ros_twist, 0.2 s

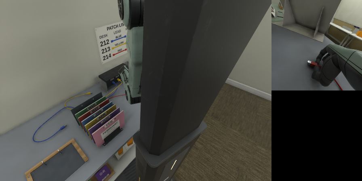R 460 -278 798, 21 -21 -96, -60 -80 4, 0, tips 23 42 129, 27 67 131, 8 54 74, -14 52 66. Base. Camera -260 237 1552, 63 -39 -67, -53 -85 0

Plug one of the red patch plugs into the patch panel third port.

twist: {linear: {x: 0.000, y: 0.000, z: 0.000}, angular: {x: 0.00, y: 0.00, z: 0.00}}
gripper: {position: 0.000}
thumb: {thumb_x: -0.005, thumb_y: -0.015, thumb_z: 0.010}
index: {index_x: -0.004, index_y: 0.015, index_z: 0.010}
middle: {middle_x: 0.000, middle_y: 0.000, middle_z: 0.000}
ring: {ring_x: 0.000, ring_y: 0.000, ring_z: 0.000}
cmd_vel: {linear: {x: 0.000, y: 0.000}, angular: {z: 0.00}}
